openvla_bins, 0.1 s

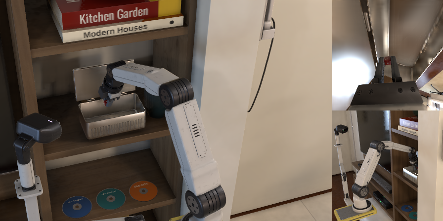R -208 -34 1952, -25 52 81, 44 81 -38, 15. Camera 1278, 4 -79 -61

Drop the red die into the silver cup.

126 119 123 139 121 127 0
